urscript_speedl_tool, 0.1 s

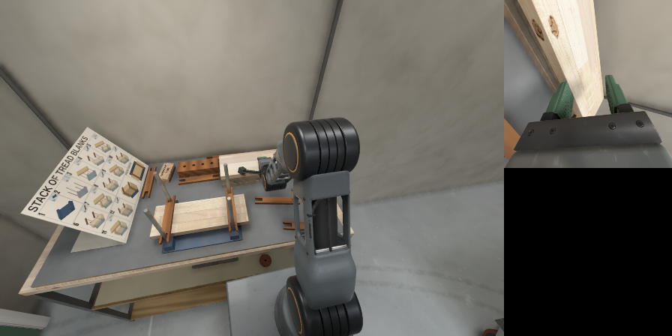R 45 579 579, -16 49 86, -8 -87 48, 54. Base. Head -12 46. Camera 727, 0 72 70, 100 0 0

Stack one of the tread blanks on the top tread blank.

speedl(in_tool([0.008, -0.099, -0.028, -0.77, 0.01, -0.03]), a=5)
rq_move(109)
set_base([0.000, 0.000, 0.00])
set_head([0.00, 0.00])
